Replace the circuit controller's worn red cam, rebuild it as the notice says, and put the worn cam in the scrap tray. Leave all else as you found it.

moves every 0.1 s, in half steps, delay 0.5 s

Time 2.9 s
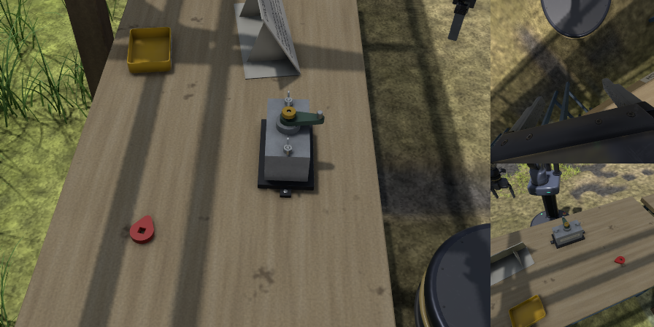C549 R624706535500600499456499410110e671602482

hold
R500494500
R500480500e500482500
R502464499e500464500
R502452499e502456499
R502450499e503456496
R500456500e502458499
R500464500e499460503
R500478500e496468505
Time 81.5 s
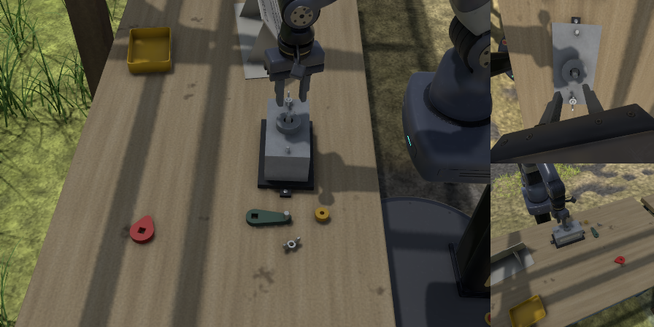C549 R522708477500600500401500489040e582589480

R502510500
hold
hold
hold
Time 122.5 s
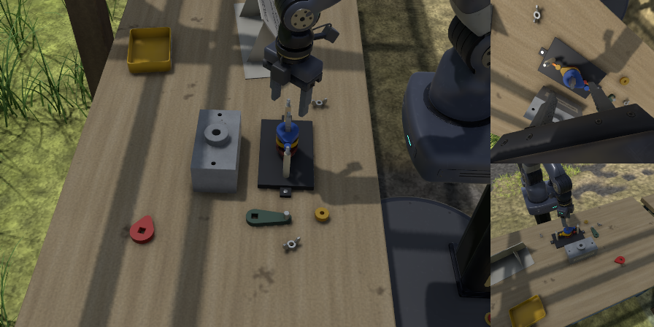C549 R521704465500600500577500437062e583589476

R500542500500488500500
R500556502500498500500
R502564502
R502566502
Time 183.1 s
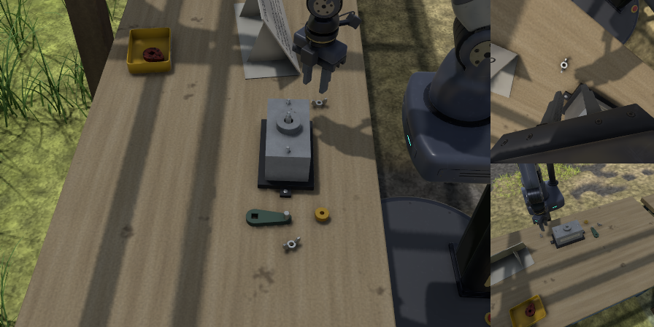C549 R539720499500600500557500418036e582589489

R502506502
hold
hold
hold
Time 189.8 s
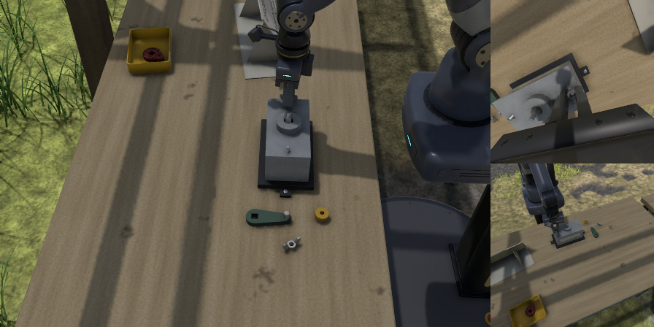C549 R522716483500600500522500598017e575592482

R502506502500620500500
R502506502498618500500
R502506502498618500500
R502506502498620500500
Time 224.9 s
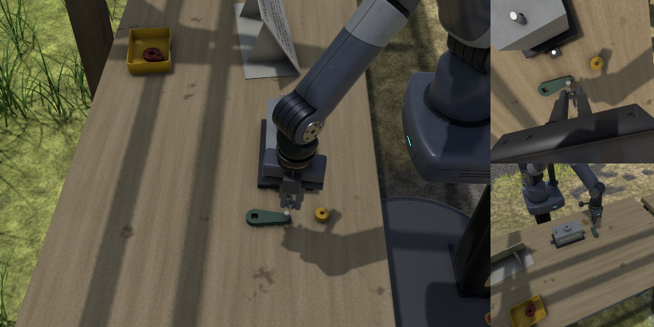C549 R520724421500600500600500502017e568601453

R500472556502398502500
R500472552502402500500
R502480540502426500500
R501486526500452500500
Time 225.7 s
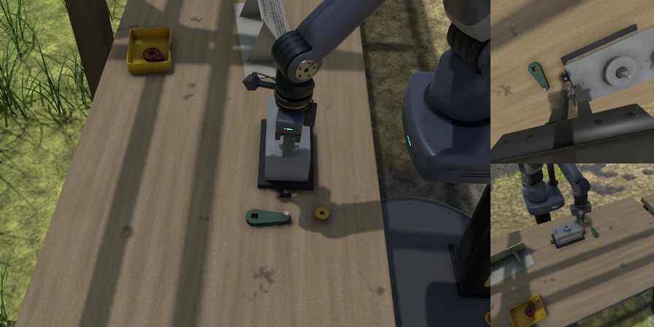C549 R519712445500600500503500600017e576593467

R500502502
R502510502
R502518500
R500520500
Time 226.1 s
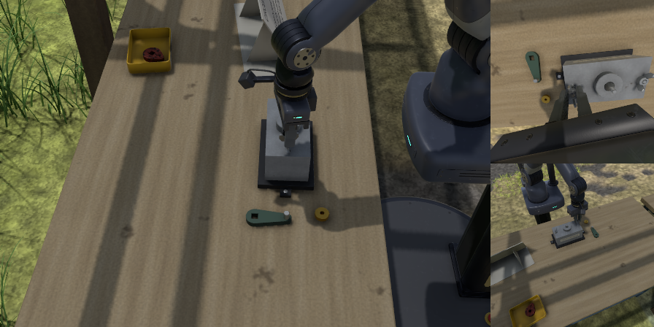C549 R519711447500600500487500599017e576592468

R500518502
R502516502
R502514502
R500508502
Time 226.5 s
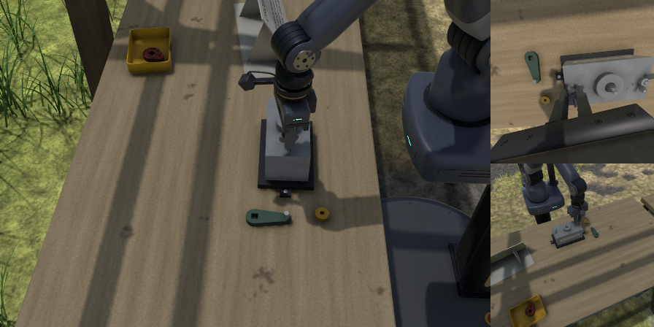C549 R519713447500600500487500599017e575593467

hold
hold
R500504500500528500500
R500504500500560500500
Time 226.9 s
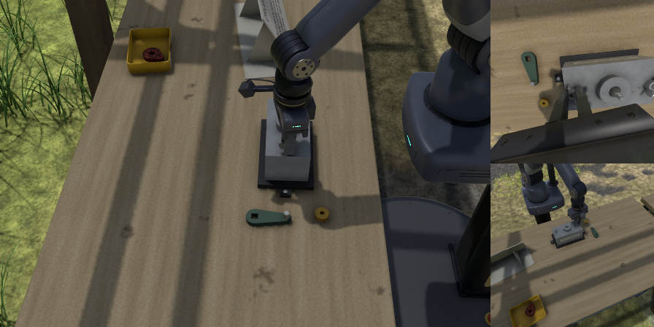C549 R519717447500600500487500599017e572595466

R500504500498588500500
R500504500498606500500
R500504500498616500500
R500504500498620500500
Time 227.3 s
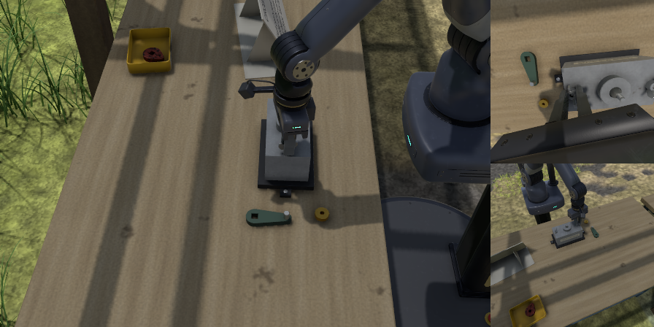C549 R519717447500600500495500600017e572595466

R500504500498620500500
R500504500498620500500
R500504500498622502500
R500504500498622502500
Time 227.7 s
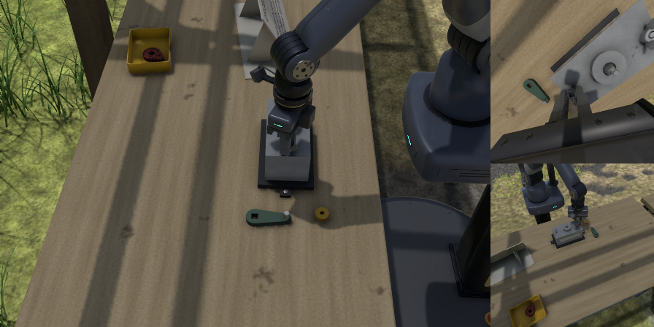C549 R519717447500600500573500569017e572595466

R500504500498620502500
R500504500498618500500
R500504500498618500500
R500504500498618502500
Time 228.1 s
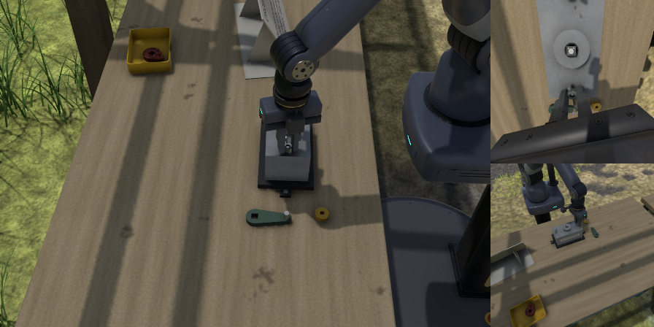C549 R519717447500600501600500498017e572595466

R498504500498620502500
R498504500498618502500
R498504500498618502500
R498504500498618502500
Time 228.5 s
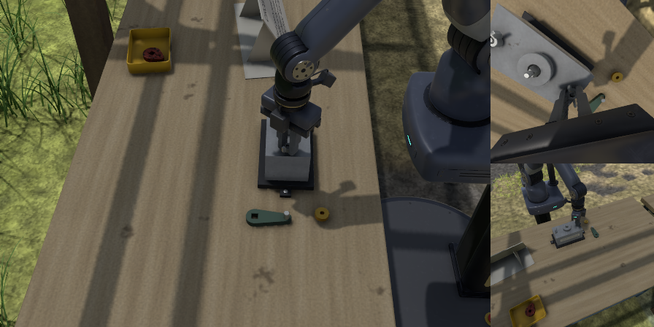C549 R520717447500600501561500421017e572595466

R498504500498620500500
R498504500498620500500
R498504500498618502500
R500504500498620502500
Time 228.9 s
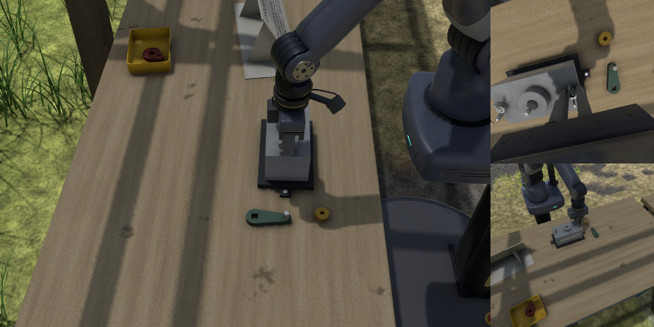C549 R520717447500600501466501406017e572595466

R500504502498618502500
R500504502498618502500
R500504502498618502500
R500504502498616502500
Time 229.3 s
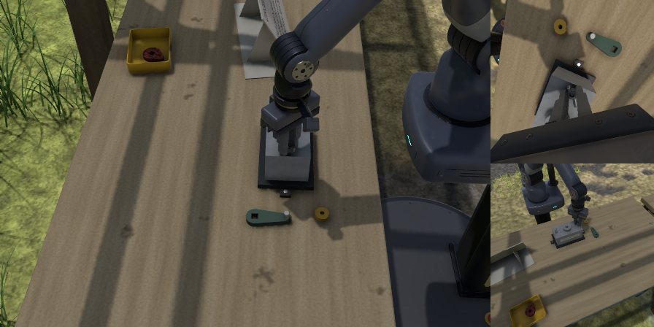C549 R519717447501600501409501458017e572595466

R500504502498600500500
R500502502500576500500
R500498502500544500500
R500494500
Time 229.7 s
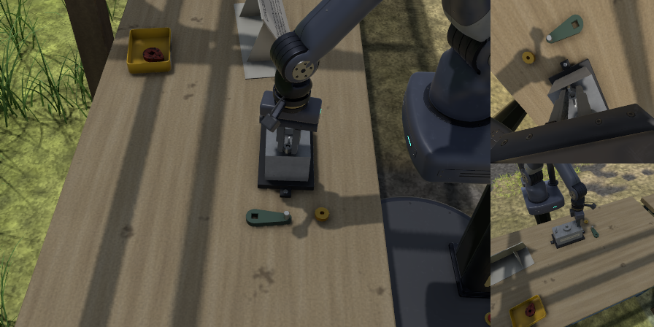C549 R519717447500600500415500553017e572595466

hold
hold
R502498502
hold
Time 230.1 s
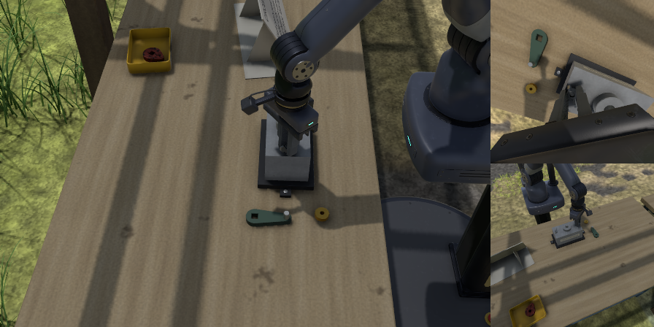C549 R519717447500600500447500585017e572595466

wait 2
R500496502500472500530
R500494502500438500500
R502494502500410500500
R502498502500392500500
R502500500502386500500
R502500500502384500500
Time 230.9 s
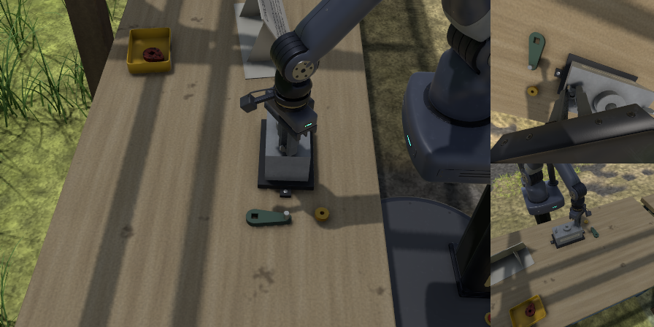C549 R519717447500600500446500584017e572595466

R502500502500380500500
R500500504500382500500
R500500502500384500500
R502500500500382500500
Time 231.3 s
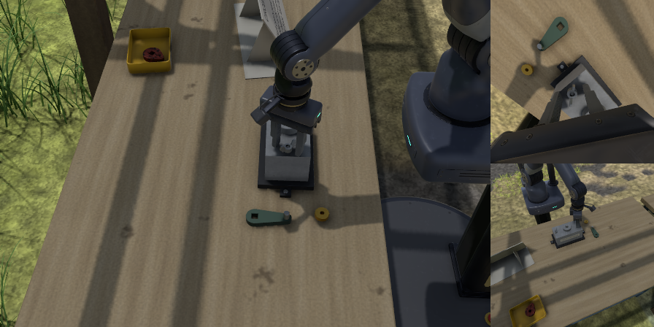C549 R519716447500600500402500518047e572595466

R502500502502380500500
R502500502502384500500
R502500502500382500500
R500498502500382500500
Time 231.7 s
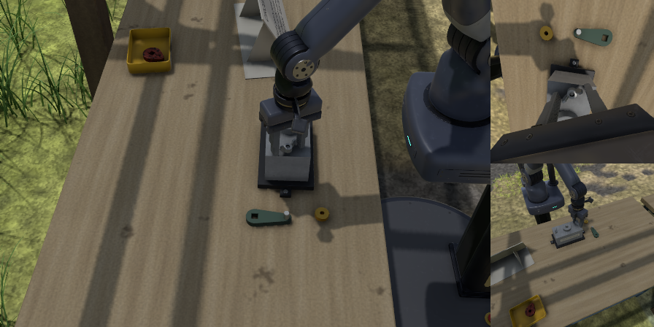C549 R519716447500600500418500443047e572595466

R500498502502380500500
R502500500502384500500
R502500502500382500500
R502500502500380500500
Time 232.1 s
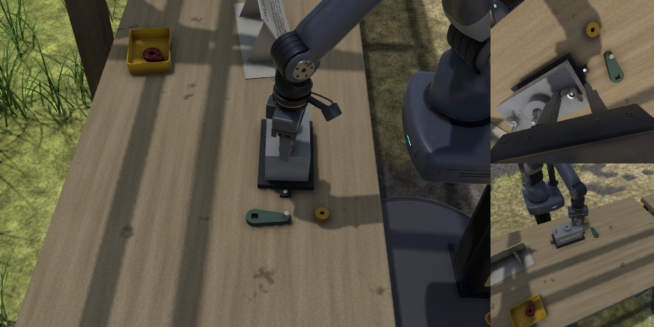C549 R519717447500600500503500400047e572595466

R502498502502382500500
R502498502502384500500
R500500502500384500500
R500500502500382500500
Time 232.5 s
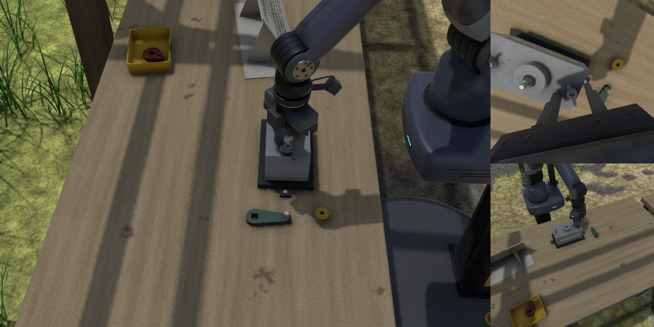C549 R519717447500600500573500432047e572595466

R502500502502384500500
R502498502502382500500
R502500502500382500500
R500500502500384500500
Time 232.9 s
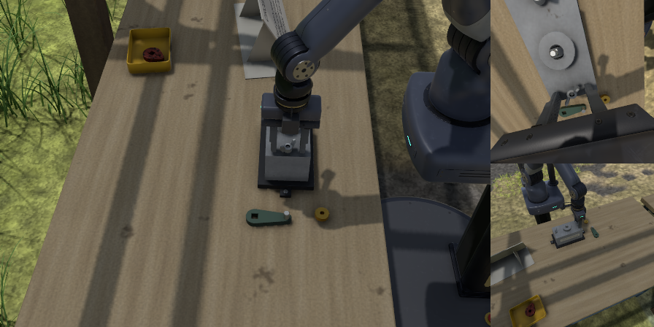C549 R519717447500600500599500515047e572595466

R500500502500402500500
R502498500500426500460
R502498500500458500460
R502498502500486500460
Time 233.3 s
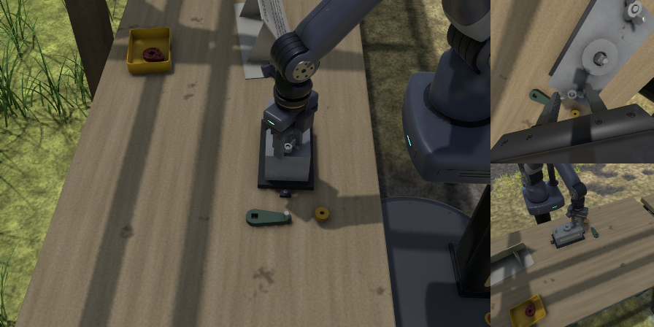C549 R519717447500600500541500591047e572595466

R500500502500498500465
hold
hold
hold
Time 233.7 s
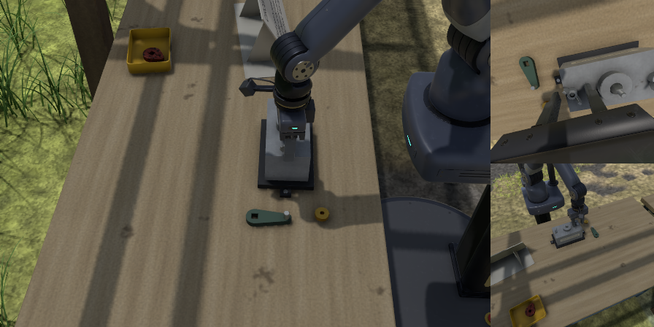C549 R520717447500600500488500599040e572595466

hold
R502498500500506500500
R502498500500530500500
R502498500498558502500
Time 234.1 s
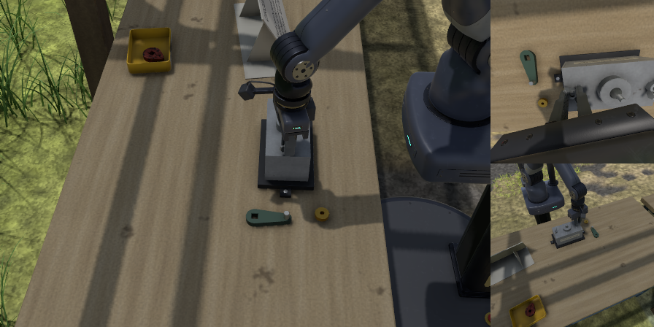C549 R519717447500600500485500599016e572595466

R502498500498586502500
R502500500498608500500
R502500500498616500500
R502500500498620500500
R502500502498620500500
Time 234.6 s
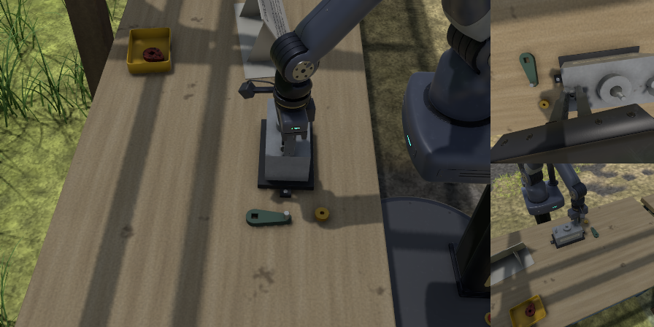C549 R519717447500600500507500600016e572595466

R502500502498620500500
R502500502498620500500
R502500502498620500500
R502500500498616500500
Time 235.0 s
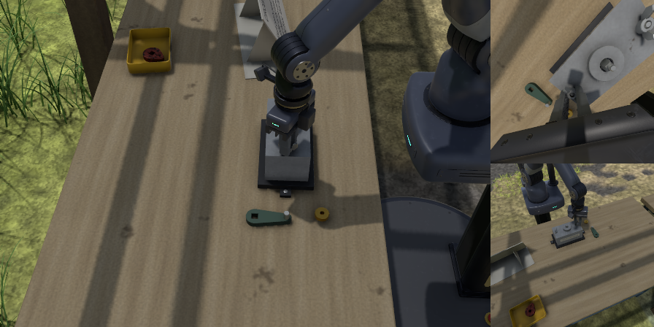C549 R519717447500600500572500569016e572595466

R502500500498616500500
R502500502498618500500
R502500502498616500500
R502500502498618500500
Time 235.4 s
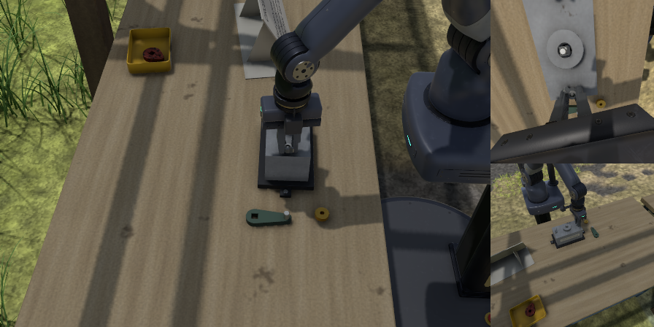C549 R519717447500600500599500486016e572595466

R502500500498620500500
R502500500498618500500
R502500500498618500500
R502500500498618500500
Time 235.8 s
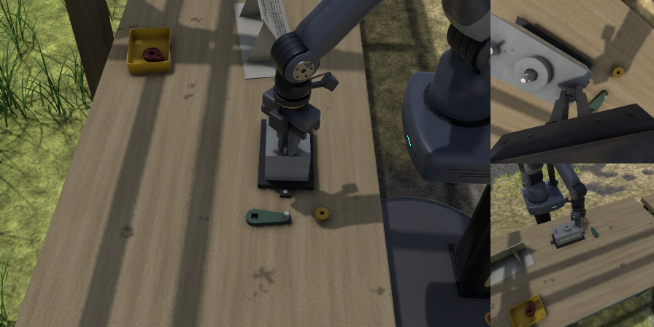C549 R519717447500600500542500409016e572595466

R502500500498618500500
R502500500498620500500
R502500500498618502500
R502500500498618502500
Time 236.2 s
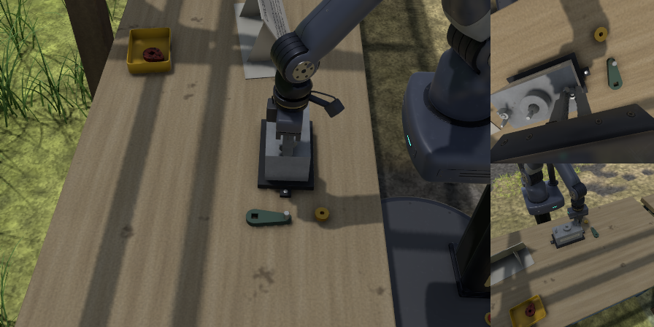C549 R519717447500600500466500406016e572595466

R502500500498618502500
R502500500498616502500
R502500500498614500500
R502500500498598500500
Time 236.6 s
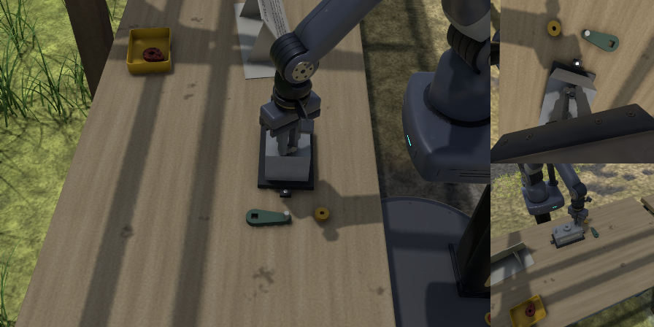C549 R519717447500600501402500479016e572595466

R502500500498576500500
R502500500498542500500
hold
hold
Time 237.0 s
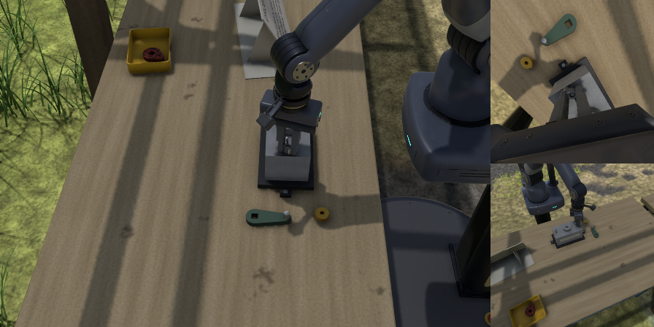C549 R519717447500600500421500562016e572595466

R502500500500496500531
R502500500500488500500
R500498502500466500500
R500498502500442500500
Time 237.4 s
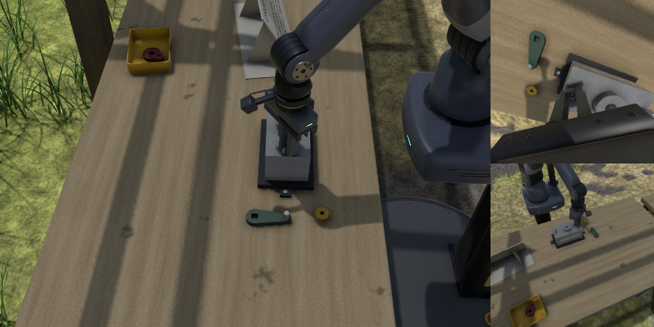C549 R519717447500600500448500586016e572595466

R500498502500414500500
R502498502500394500500
R502498502500384500500
R500500502500382500500
